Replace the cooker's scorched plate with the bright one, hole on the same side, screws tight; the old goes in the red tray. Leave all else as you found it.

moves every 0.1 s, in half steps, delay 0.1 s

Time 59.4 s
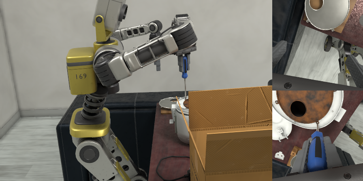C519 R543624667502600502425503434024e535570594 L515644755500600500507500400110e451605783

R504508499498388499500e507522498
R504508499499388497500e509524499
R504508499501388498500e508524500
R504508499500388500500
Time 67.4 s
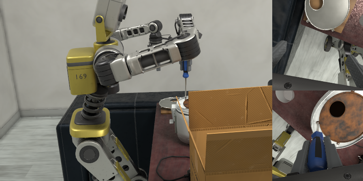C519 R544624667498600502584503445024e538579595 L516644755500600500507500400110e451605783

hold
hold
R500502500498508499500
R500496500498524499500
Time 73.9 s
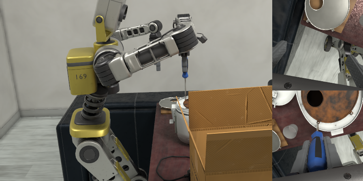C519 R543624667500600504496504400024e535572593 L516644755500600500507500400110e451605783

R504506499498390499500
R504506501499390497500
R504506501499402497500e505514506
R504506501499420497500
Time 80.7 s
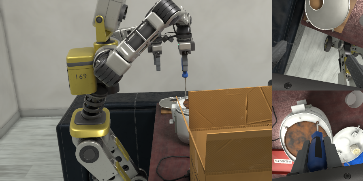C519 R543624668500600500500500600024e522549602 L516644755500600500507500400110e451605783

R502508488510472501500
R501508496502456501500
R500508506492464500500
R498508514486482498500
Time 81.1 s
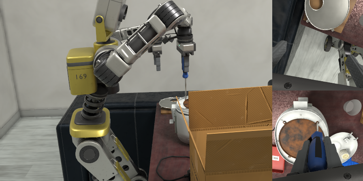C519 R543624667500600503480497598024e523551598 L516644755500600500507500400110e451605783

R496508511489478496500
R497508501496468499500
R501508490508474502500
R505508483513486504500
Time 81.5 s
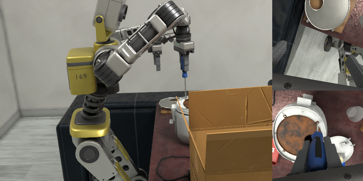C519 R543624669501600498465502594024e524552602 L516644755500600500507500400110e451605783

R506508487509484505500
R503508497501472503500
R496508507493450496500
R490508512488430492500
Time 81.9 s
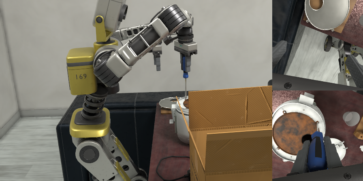C519 R544624667499600503451497587024e526554596 L516644755500600500507500400110e451605783

R492508506492410493500e508512513
R499508497496394499500e515522492
R502508494499388502500e521532481
R502508494499388502500e521534481
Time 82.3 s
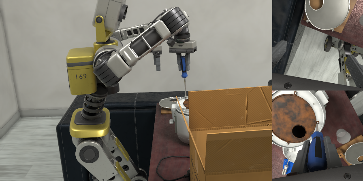C519 R542624668503600500407503537024e528557599 L515644755500600500507500400110e451605783

R502508494498388499500e519532485
R502508494498388499500e519532487
R504508495498386499500e516532488
R503508497498386499500e516532490
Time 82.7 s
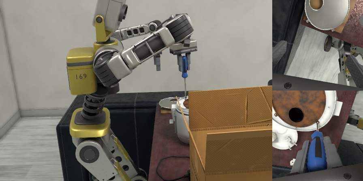C519 R543623667502600502414503449024e532564595 L516644755500600500507500400110e451605783

R503508497498388499500e515530492
R503508497500396500500e513528493
R503508497500432500500
hold
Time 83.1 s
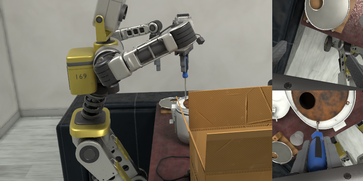C519 R543623667501600503462503408024e534568594 L516644755500600500507500400110e451605783

hold
R501508498498496499500
hold
hold
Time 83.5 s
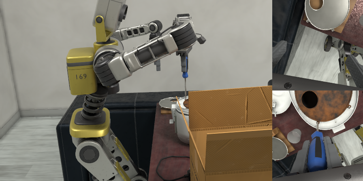C519 R543623667501600503467503406024e534569593 L516644755500600500507500400110e451605783

R503508499498454499500
R504508499498408499500
R504508499498390499500
R504508499500390500500e508522500
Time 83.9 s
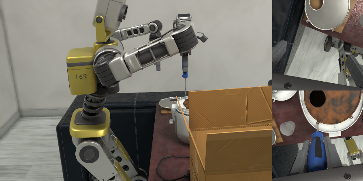C519 R543623667500600503508503400024e535572594 L516644755500600500507500400110e451605783

R504508499500402500500
R502508501499420497500
R502508501499450497500
hold
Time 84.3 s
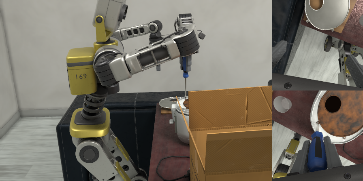C519 R544623667499600502566503425024e537575594 L516644755500600500507500400110e451605783

hold
hold
R503502499500510500500
R503496499500524500500
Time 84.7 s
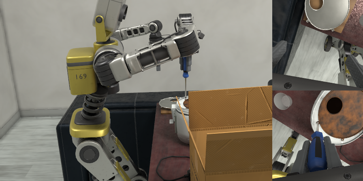C519 R544623667498600503566503425024e537576594 L516644755500600500507500400110e451605783

R500494500497550501500
R500496500497576501500
R499500502497598501500
R499500502497612501500e489472501
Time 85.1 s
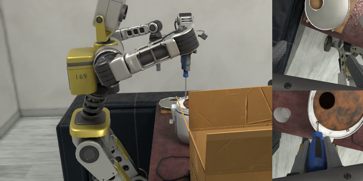C519 R544623667499600502530502405024e536574595 L516644755500600500507500400110e451605783

R499498502498616499500
R497498501498618499500
R497500503498618499500
R499500504498618499500e484468510
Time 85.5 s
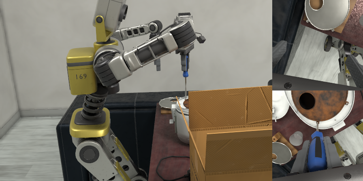C519 R544623668499600501446500416024e534568596 L516644755500600500507500400110e451605783

R497500503498618499500
R497500501499618497500
R497500501499618497500
R499498504499618497500e479466514
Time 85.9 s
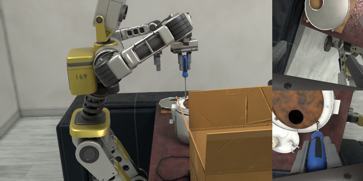C519 R543623668501600499401501487024e531562598 L516644755500600500507500400110e451605783

R499500504499618497500
R497500501499618496500
R497500501501618496500
R497500501501616496500e474466517
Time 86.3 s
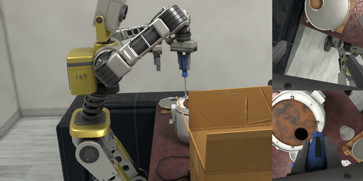C519 R543623669502600498427503568024e526555601 L516644755500600500507500400110e451605783

R500500500501602498500
R500500500501582498500
R500504500501548498500
R500504500
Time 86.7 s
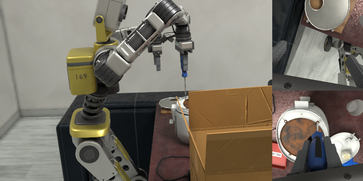C519 R543623669502600497487503599024e522549604 L516644755500600500507500400110e451605783

R500508500500502500500
R500508500
R500510500500500500500
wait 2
R500510500499470502500
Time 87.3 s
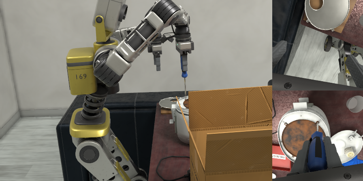C519 R543623669502600497491503599024e521549604 L515644755500600500507500400110e451605783

R501510498501444503500
R505510491507456504500
R507510485513480506500
R505510489511484505500
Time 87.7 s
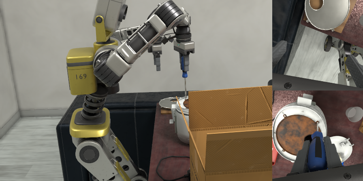C519 R543623667500600502464498593024e524552599 L515644755500600500507500400110e451605783

R501510496502474501500
R496510507493452496500
R492510512488432492500e504506526
R493510508491414495500e510512514
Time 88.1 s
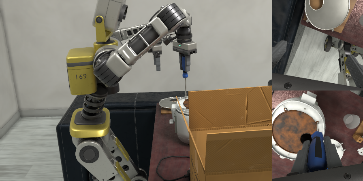C519 R543623668501600500442500582024e525553598 L515644755500600500507500400110e451605783

R498510499498400499500e518524491
R502510494501394503500
R502510494499392502500
R501510496498392499500
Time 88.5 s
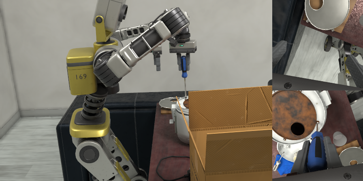C519 R542623668503600500403503524024e528557598 L515644755500600500507500400110e451605783

R501510496498392499500
R502510494500392500500e516528488
R504510495500392500500
R503510497498394499500
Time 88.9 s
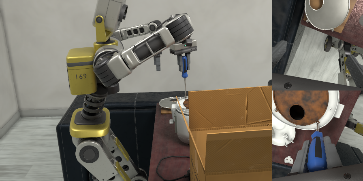C519 R543623667503600502414503449024e531563595 L516644755500600500507500400110e451605783

R505510497498394499500
R505510497498392499500
R505510497498392499500e511526497
R504510499498394499500e508522500
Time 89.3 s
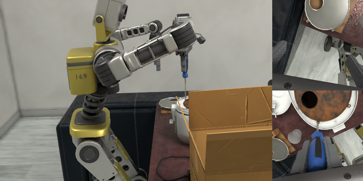C519 R543623667501600503474503403024e534569594 L516644755500600500507500400110e451605783

R504508499498394499500e510526501
R504508499498392499500e510526503
R504508501500394500500e509524505
R504508501500404500500
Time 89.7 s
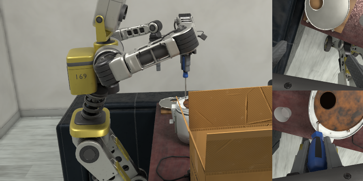C519 R544623667499600503549503413024e536573594 L516644755500600500507500400110e451605783

R504510501501420498500
R502510501501452498500
hold
R502510501500494500500
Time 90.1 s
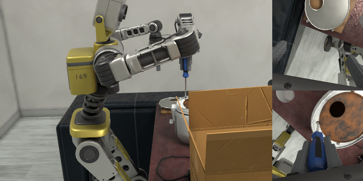C519 R544623667498600502582503443024e537576595 L515644755500600500507500400110e451605783

hold
hold
R502502501500510500500
R502496501500524500500
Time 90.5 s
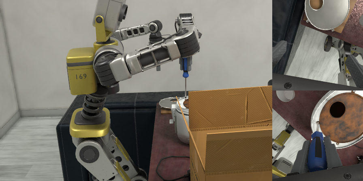C519 R544623667498600502581503441024e537576595 L516644755500600500507500400110e451605783

R502494501498550499500
R501494498497576501500
R500498500497596501500e492476500
R500500500497608501500
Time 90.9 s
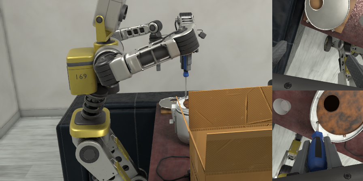C519 R544622667498600501550502413024e537575595 L516644755500600500507500400110e451605783

R500500500497612501500
R500500500497614501500
R499500502497614501500e489472503
R499500502497614501500
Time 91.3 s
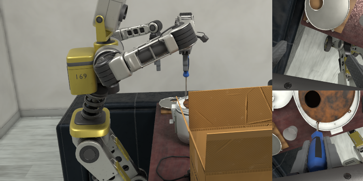C519 R544623667498600501469500405024e535570596 L516644755500600500507500400110e451605783

R499500502497612501500
R500500500497612501500
R500498500496614501500e483468507
R499498502496614499500
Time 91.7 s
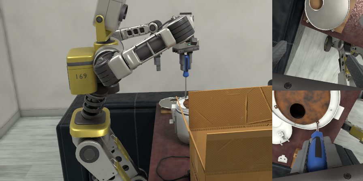C519 R544623668497600500405498470024e531562597 L516644755500600500507500400110e451605783

R501500503496614499500
R500500500498614499500
R499500502498612499500e477468512
R499500502496612501500
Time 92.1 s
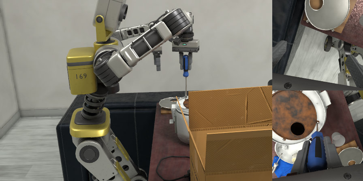C519 R544622668498600500409498542024e529558599 L516644755500600500507500400110e451605783

R499498502496614501500
R500500500496614499500
R500500500496614499500e471468520
R499500502496612499500
